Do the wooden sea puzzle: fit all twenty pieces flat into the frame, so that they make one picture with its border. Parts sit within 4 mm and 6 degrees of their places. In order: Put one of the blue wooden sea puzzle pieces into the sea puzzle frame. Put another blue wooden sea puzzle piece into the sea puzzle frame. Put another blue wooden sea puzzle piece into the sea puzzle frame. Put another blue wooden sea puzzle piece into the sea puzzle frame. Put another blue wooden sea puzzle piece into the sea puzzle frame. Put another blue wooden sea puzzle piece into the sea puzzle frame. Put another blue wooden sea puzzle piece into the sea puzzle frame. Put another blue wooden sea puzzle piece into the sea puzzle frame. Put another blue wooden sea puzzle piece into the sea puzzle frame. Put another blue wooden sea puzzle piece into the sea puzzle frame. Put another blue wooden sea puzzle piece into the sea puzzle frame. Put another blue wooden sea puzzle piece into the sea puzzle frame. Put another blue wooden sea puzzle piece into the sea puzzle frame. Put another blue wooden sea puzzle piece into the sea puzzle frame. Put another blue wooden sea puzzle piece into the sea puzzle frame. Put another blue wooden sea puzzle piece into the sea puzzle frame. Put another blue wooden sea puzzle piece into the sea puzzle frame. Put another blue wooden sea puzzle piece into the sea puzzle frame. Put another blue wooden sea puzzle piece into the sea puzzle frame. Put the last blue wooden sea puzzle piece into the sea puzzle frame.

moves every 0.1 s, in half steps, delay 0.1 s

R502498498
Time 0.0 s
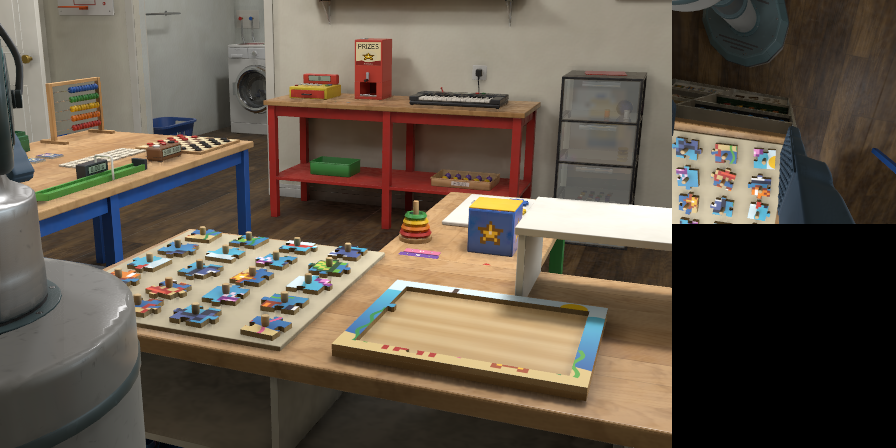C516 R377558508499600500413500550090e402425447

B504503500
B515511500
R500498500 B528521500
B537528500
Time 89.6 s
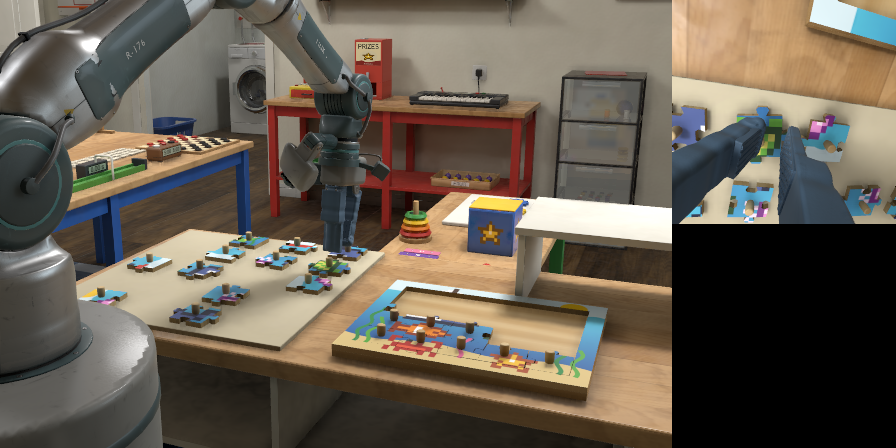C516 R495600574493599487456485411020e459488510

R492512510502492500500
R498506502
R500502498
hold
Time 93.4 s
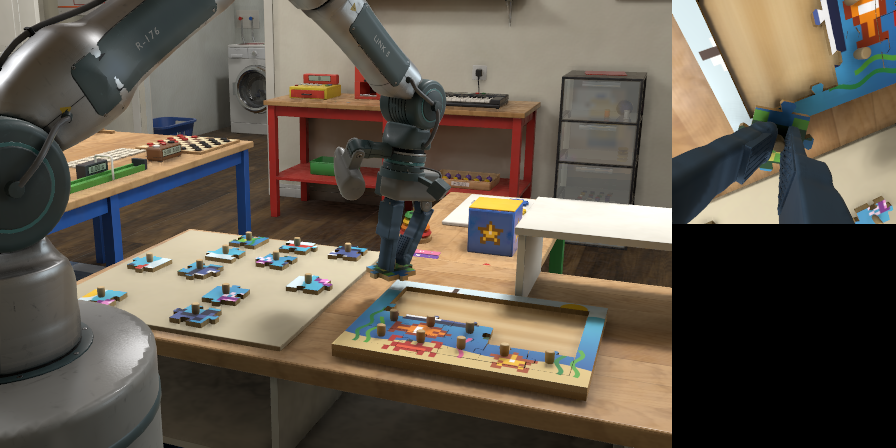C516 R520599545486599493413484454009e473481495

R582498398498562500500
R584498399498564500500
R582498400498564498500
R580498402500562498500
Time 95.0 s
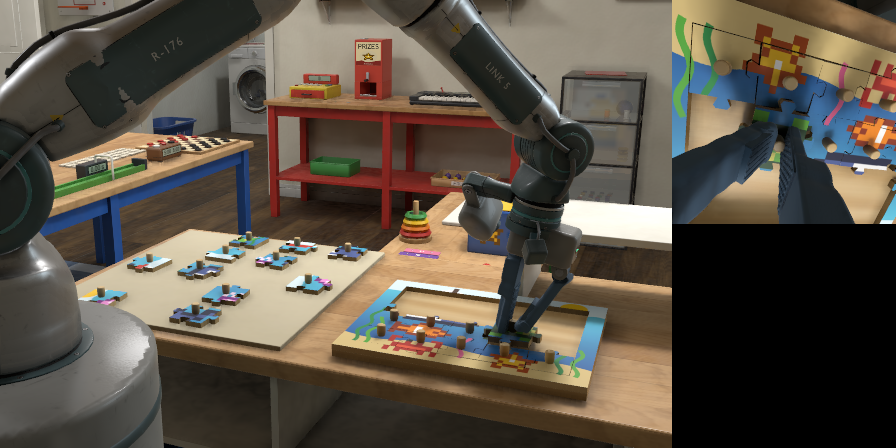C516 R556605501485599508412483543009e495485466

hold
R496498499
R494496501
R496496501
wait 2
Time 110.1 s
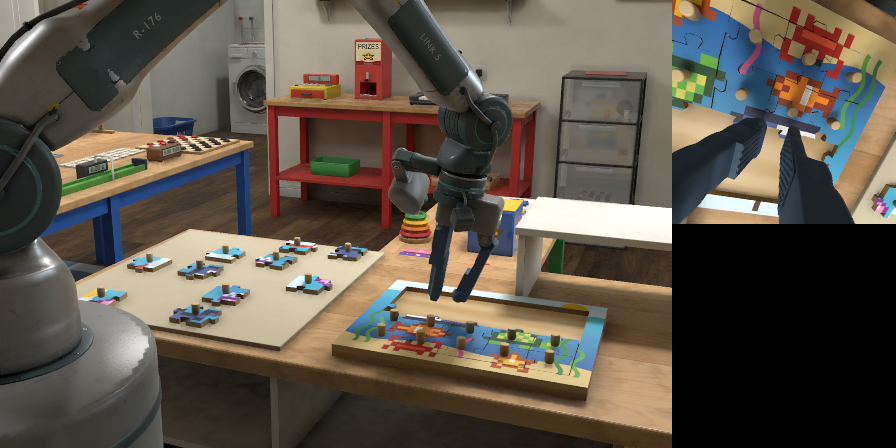C516 R531600519486599506407485534019e483474475

R382498567
R384498567500502500500
R384496567
R384496569
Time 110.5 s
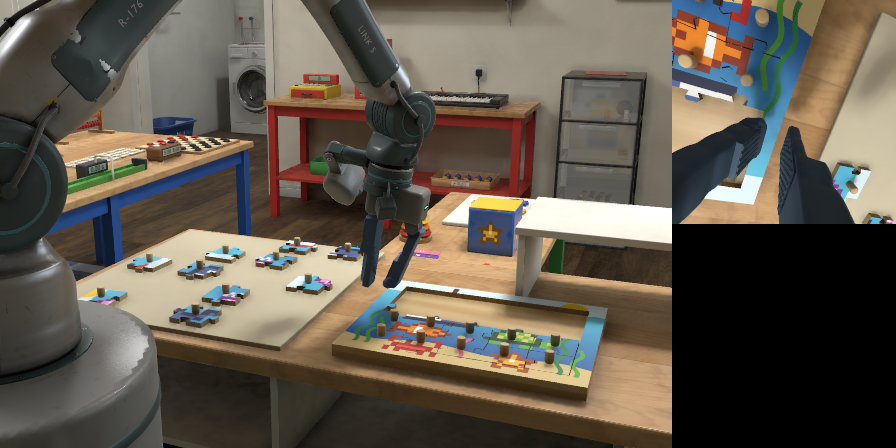C516 R511600531486599505408485535019e471469483

R382496567
R382498567502502502500
R384496567
R384498567500502500500
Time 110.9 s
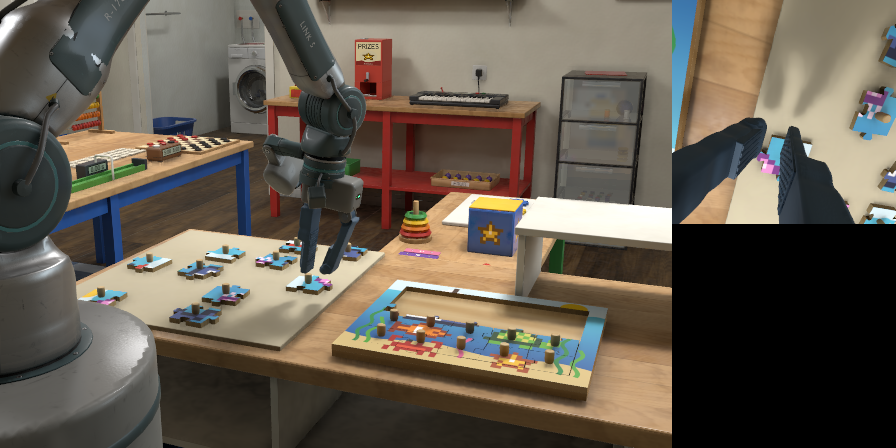C516 R484600548486599506408485536019e458466491

R384498569500502500500
R384498569
R386498567502502502500
R387498564
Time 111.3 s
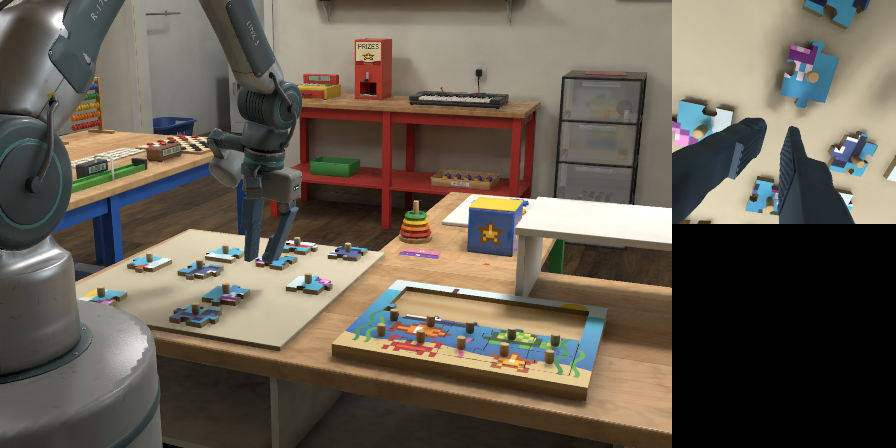C516 R461600562487599505408486537019e446466498

R397498560
R409500553500502502500
R431506540
R451510527
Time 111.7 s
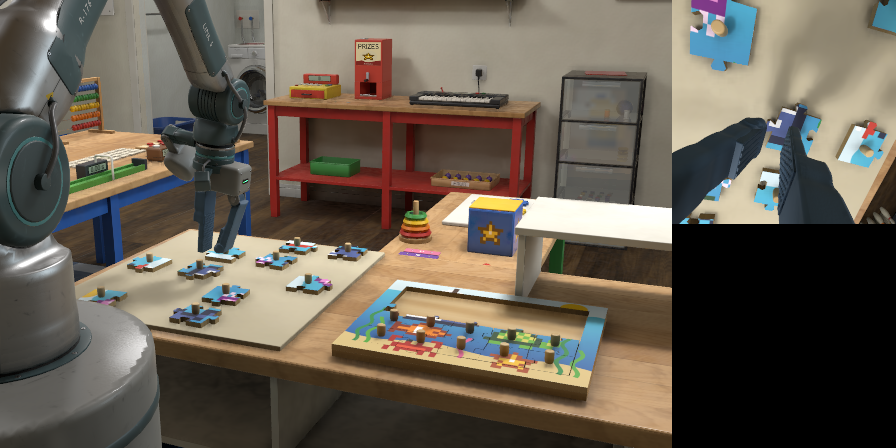C516 R440600574487599505409486539019e435468505

R475512516
R491512506
hold
R500498498
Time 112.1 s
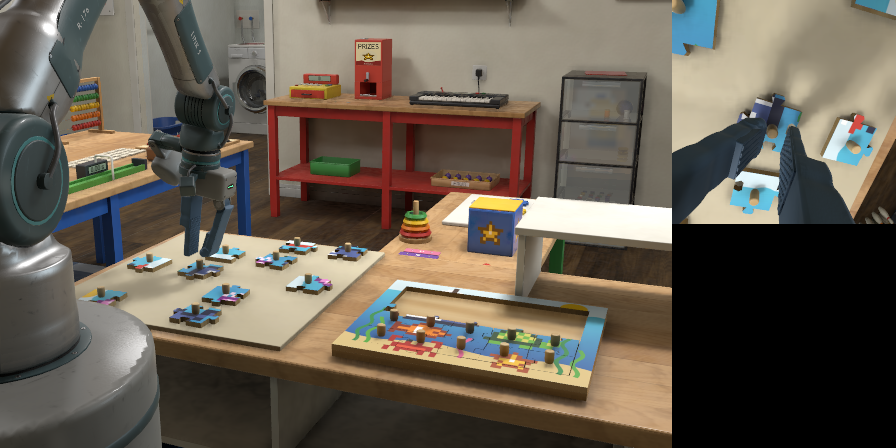C516 R435603577486599505409485539019e431471509

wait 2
R502498498
hold
R503498497
R505498497
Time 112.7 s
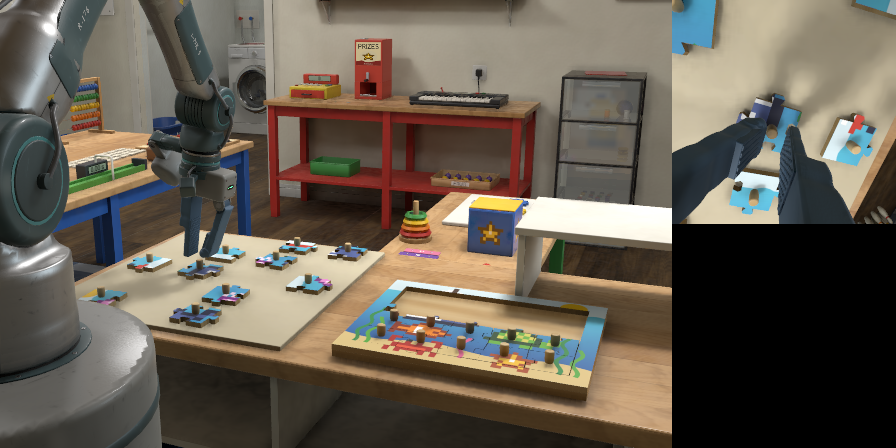C516 R435603577486599506409485539019e431471509

hold
hold
hold
R499510496
R499522496
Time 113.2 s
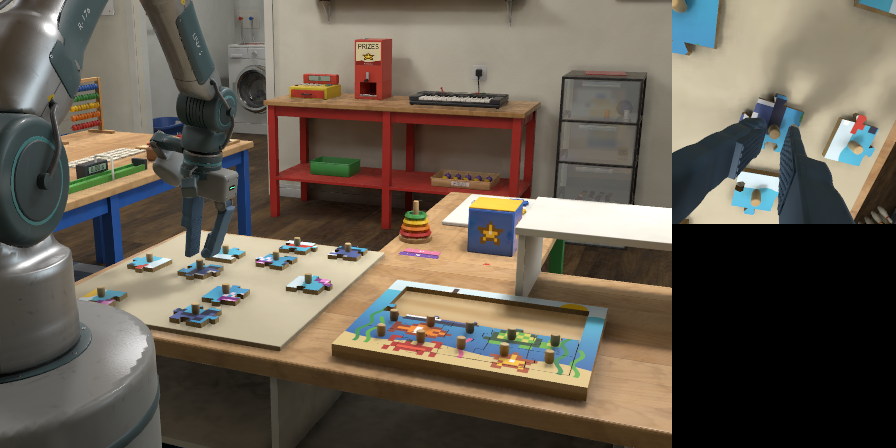C516 R436603577486599506409485539019e432472509

R499526496
R502520498
R502510498
R502504498502500500481
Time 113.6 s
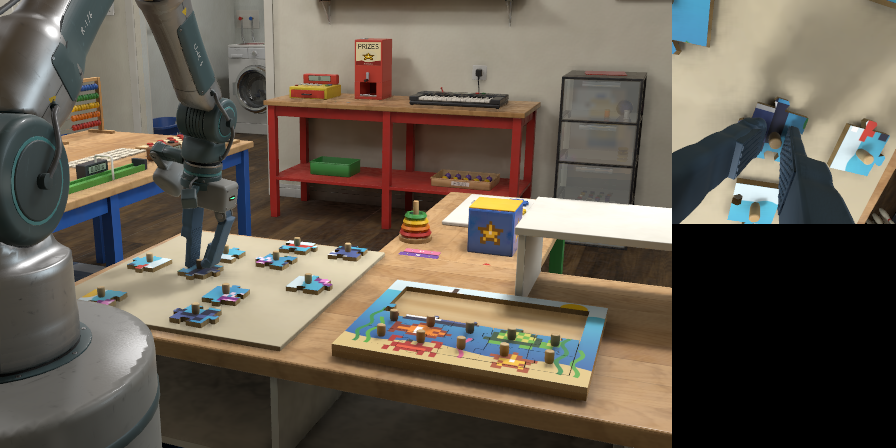C516 R436608577486599505409485539019e432474511

R502500498
hold
hold
hold
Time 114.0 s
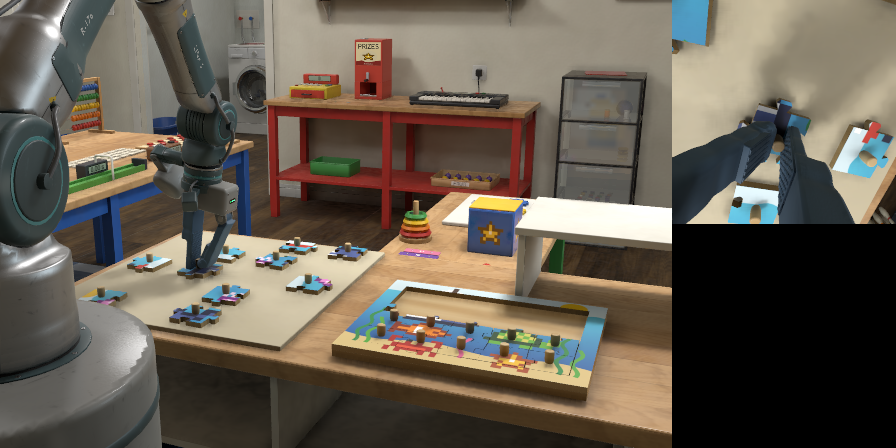C516 R436609577486599506409485539010e432474511

R500496498
R500492498
R501478496
R505466495
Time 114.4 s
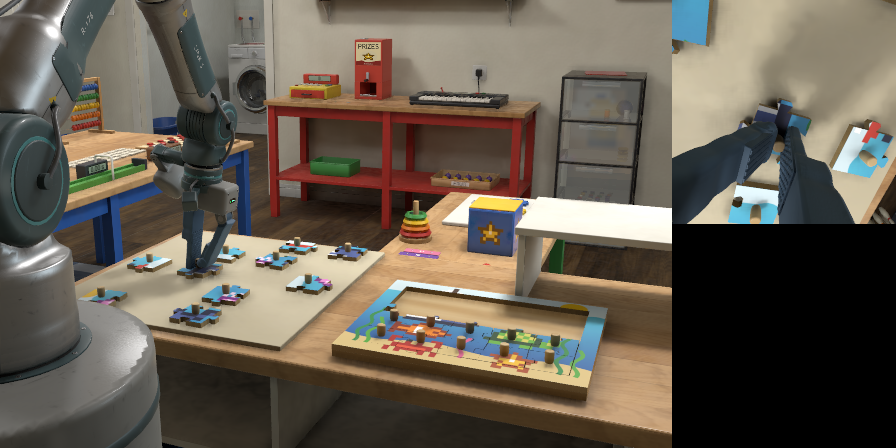C516 R436609577486599506409485539009e432474511

R518458488
R534462480
R559468468
R579478458
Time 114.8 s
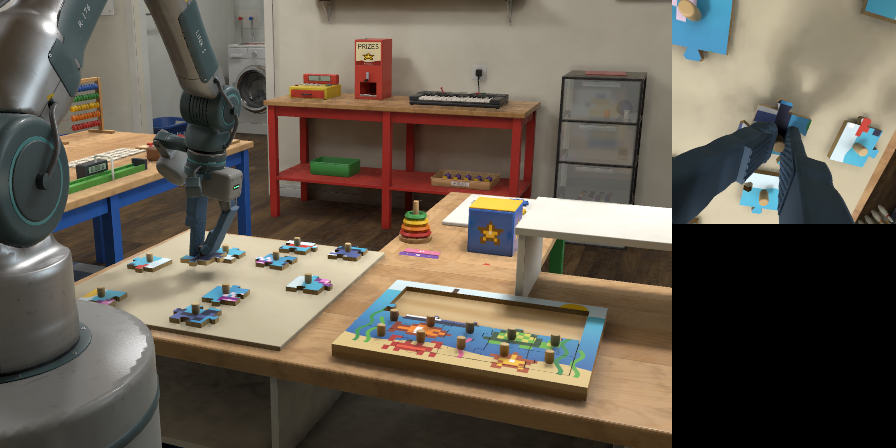C516 R439602575486599507409485538009e433470506

R598488445498498500500
R609494439
R615496437500498500500
R617498437
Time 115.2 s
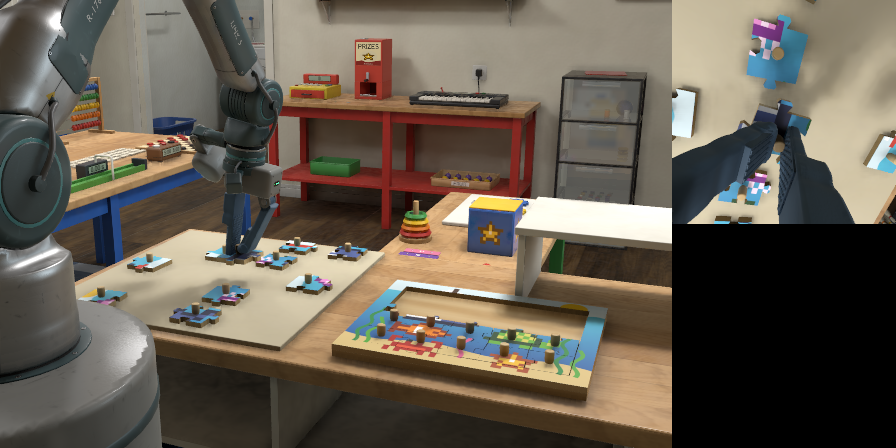C516 R455599567485599506409484538009e443467500

R617498437
R617498437
R617498437
R615498437500498500500
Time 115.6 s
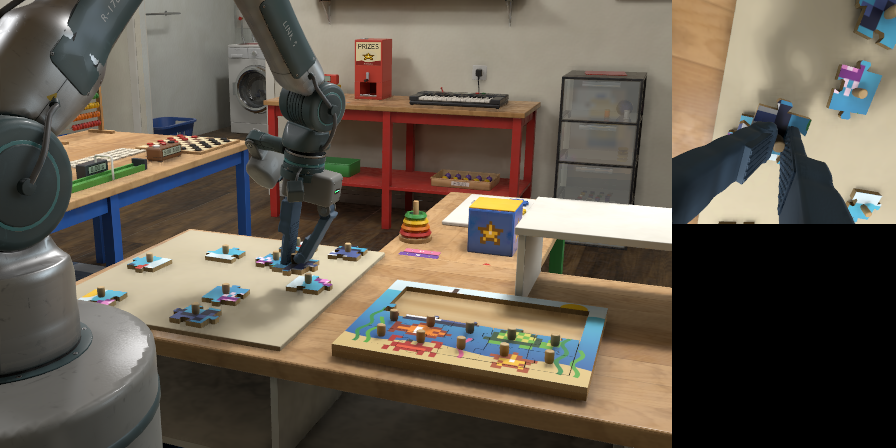C516 R479599554485599507409484537009e456466493

R615498437
R613498438
R604502444498498498500
R589504451
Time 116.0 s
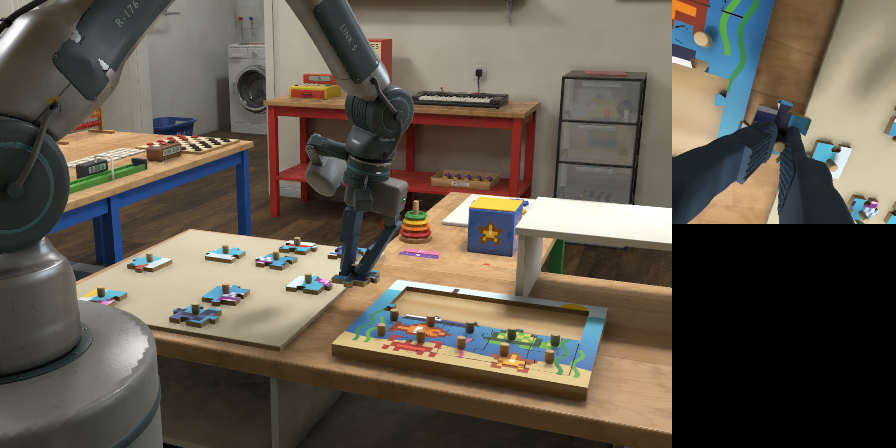C516 R506599539484598507408483536009e468469486

R567512462
R547518473
R526524486
R509522494
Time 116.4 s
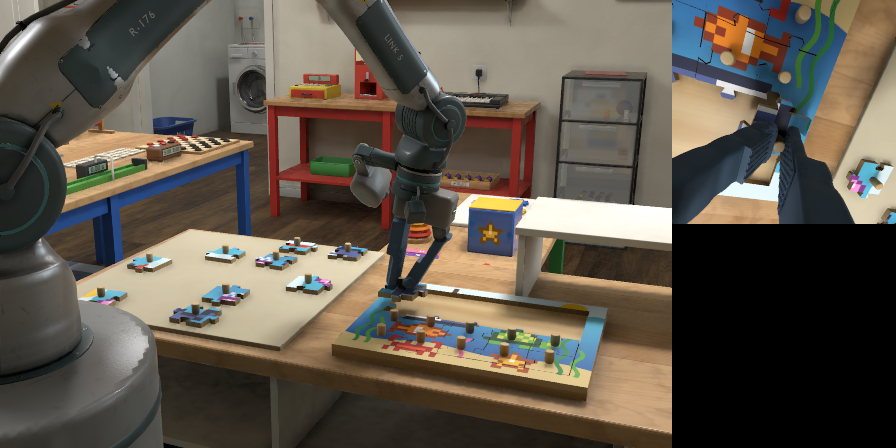C516 R521602531484599506408483536009e477474483

R500512498
R498502498
hold
hold
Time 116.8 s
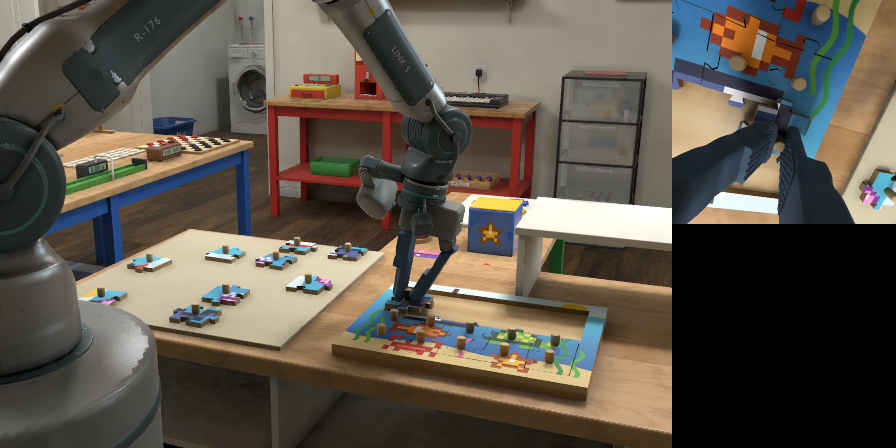C516 R523605530485599506408484536009e479476483

hold
hold
R494496501
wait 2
R498498500
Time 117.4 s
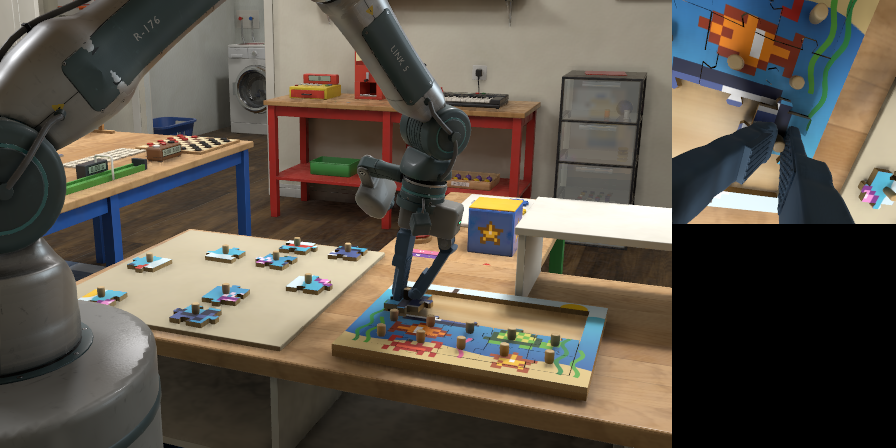C516 R522605530485599506408484536009e478476483

hold
hold
R496498499502500502500
R496500499503500503500
R498502498
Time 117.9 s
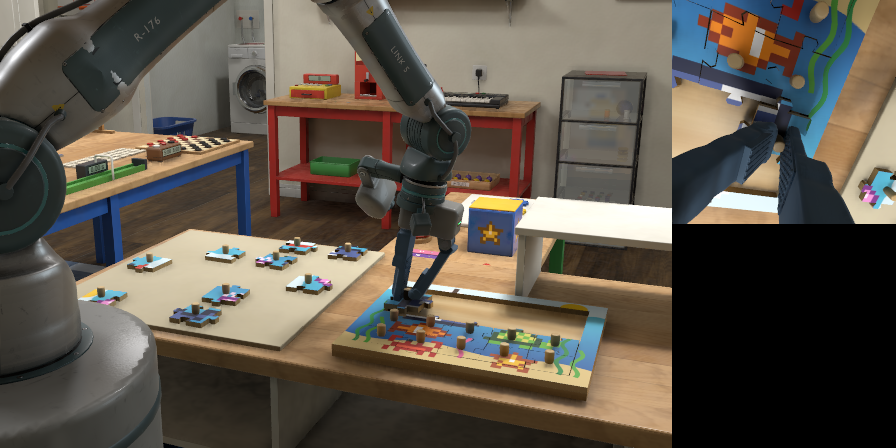C516 R522605531485599506408483536009e479476483

R500502500500502502500
R498504500
R498504498
hold
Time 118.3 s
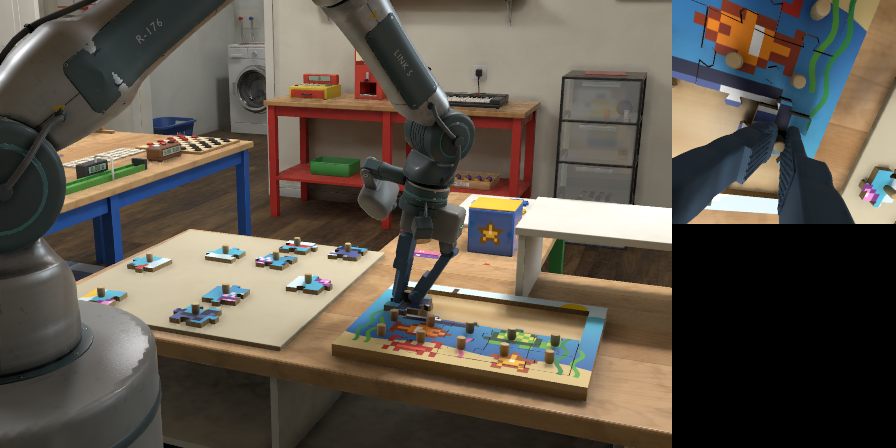C516 R522606531483598507409481536009e480477483

hold
R495500497
R495498497500498500500
hold
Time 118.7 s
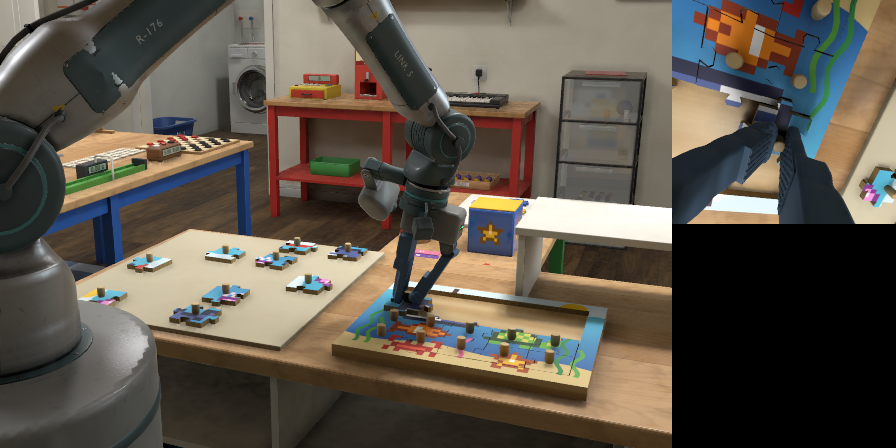C516 R523606531483598508409481536009e480477483

R497500497
hold
R498502498
hold
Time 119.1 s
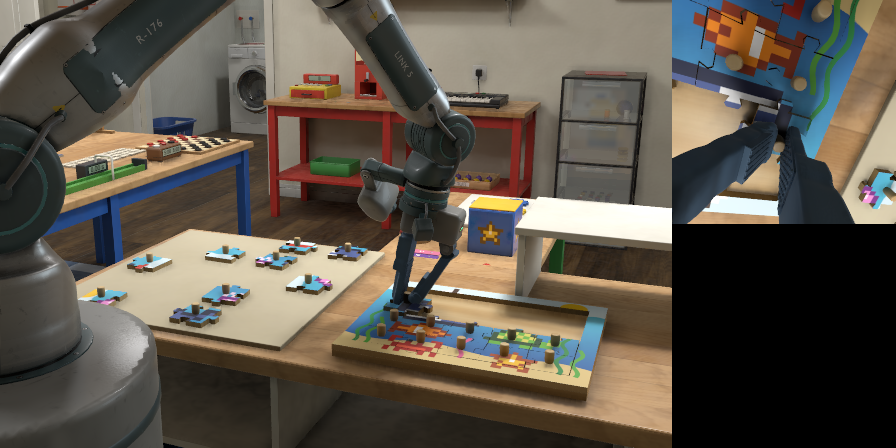C516 R522606530482598507408481535009e480477483

hold
hold
R496500501
R496504501
R496506499
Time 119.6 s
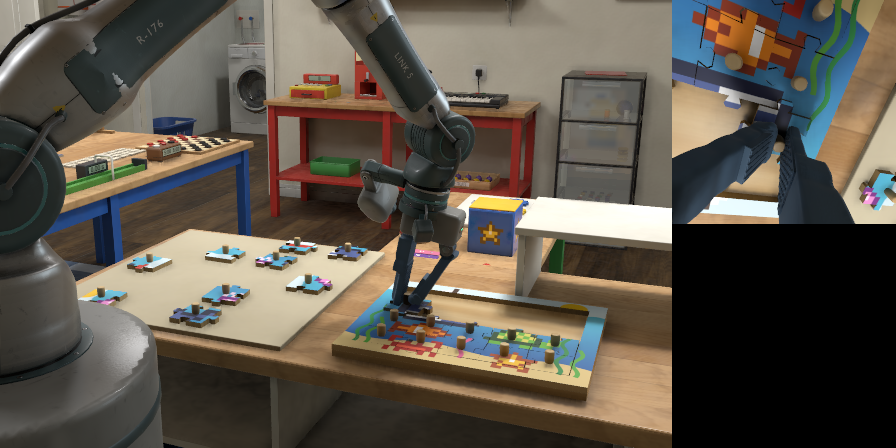C516 R522607531483598507408481535009e480477483

R496502499500500500510
hold
hold
hold
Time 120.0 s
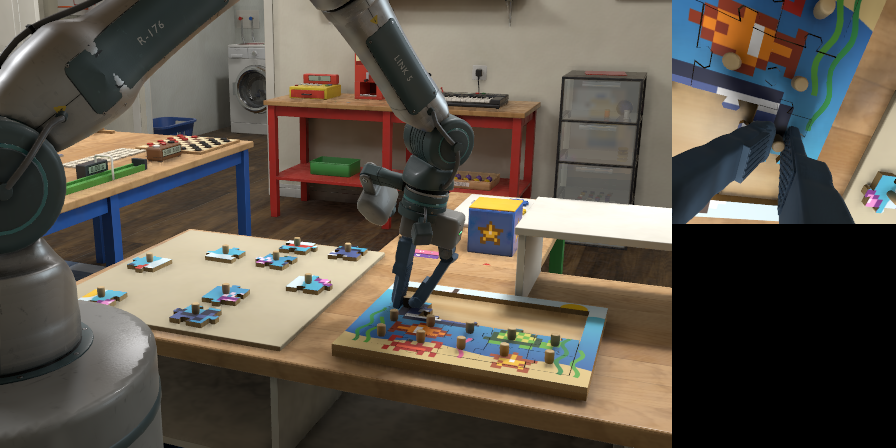C516 R522608531483598507408481536018e480478484

R498494500
R498478500
R495460503
R489458517
